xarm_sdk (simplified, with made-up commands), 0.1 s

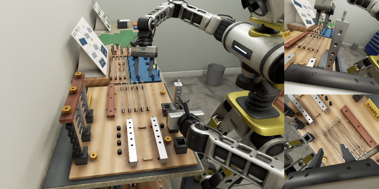R 443 -160 1020, 9 29 -95, 90 -44 -5, 55. L 350 70 994, 0 -97 -26, -100 0 0, 24. Base. Camera 538 584 1419, -10 -82 -57, -99 12 -1
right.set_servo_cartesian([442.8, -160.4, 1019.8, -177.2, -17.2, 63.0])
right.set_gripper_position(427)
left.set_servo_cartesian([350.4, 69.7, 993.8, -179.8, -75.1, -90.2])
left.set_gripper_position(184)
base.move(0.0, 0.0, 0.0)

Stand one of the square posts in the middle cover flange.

right.set_servo_cartesian([442.8, -160.6, 1019.9, -177.1, -17.2, 63.0])
left.set_servo_cartesian([349.5, 68.6, 978.8, -179.8, -75.1, -90.2])
left.set_gripper_position(300)
